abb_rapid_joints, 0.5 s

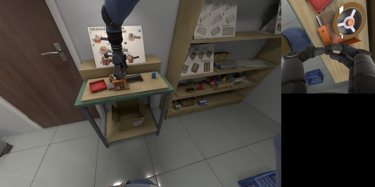R joints 147 -8 -139 100 -24 47 -150, 697 157 113, 0 -1 -100, 98 -17 0, 16, tips 0 -22 158, 15 17 160, -15 15 161. Torso joints 447. Base. Camera 139 3 451, 75 3 -66, 4 -100 0
MoveAbsJ [146.8,-7.7,-139.4,99.7,-24.1,47.3,-149.6], vmax, fine, tool0;
g_MoveTo 15.7;
Set_thumb [0.0,-21.9,158.3];
Set_index [15.2,17.4,160.4];
Set_middle [-15.2,15.4,160.6];
Set_torso [447.2];
Set_base [0.0,0.0,0.0];

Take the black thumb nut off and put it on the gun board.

MoveAbsJ [137.6,4.2,-130.6,106.4,-43.3,36.9,-129.0], vmax, fine, tool0;
g_MoveTo 0.5;
Set_thumb [0.0,-14.8,155.3];
Set_index [15.2,9.4,155.4];
Set_middle [-15.2,10.4,157.6];
Set_torso [446.2];
Set_base [-0.2,0.0,0.0];
